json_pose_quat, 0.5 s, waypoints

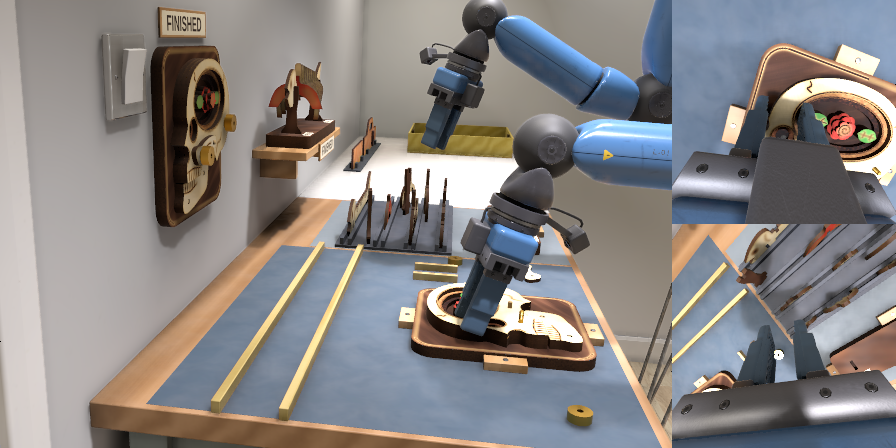R 487 -199 196, 31 1 -95, -46 -87 -16, 24. L 417 240 42, 31 5 -95, 15 -99 0, 35. Camera 454 1082 371, 15 -95 -25, -99 -17 3
{"right": {"position": [0.487, -0.199, 0.196], "rotation": [0.046, -0.956, 0.246, -0.151], "gripper": 0.024}, "left": {"position": [0.417, 0.240, 0.042], "rotation": [0.013, -0.984, -0.076, -0.158], "gripper": 0.035}}

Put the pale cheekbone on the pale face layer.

{"left": {"position": [0.401, 0.218, 0.074], "rotation": [-0.007, -0.982, -0.122, -0.147]}}
